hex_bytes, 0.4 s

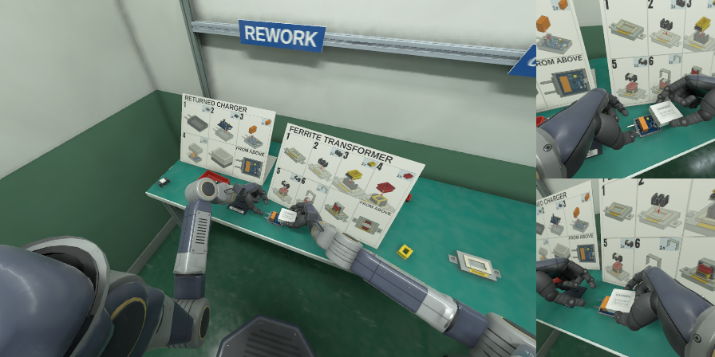R 71 591 353, -69 67 28, 38 0 93, 25, tips 15 20 124, 16 74 125, 7 45 63, -10 43 56, -22 41 51. L -19 585 389, 54 82 -21, -37 0 -93, 18, tips 15 -24 125, 15 -70 125, 6 -44 74, -10 -40 66, -22 -39 59. Base. Head 14 48. Camera 642, 0 75 67, 100 0 0

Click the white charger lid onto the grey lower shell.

8FA7F796E7E0805816E5B8008008008008008008008008008008008008008008007FB7FF7FE800800800D19800800800800800800800800800800800800800800800800800800800800
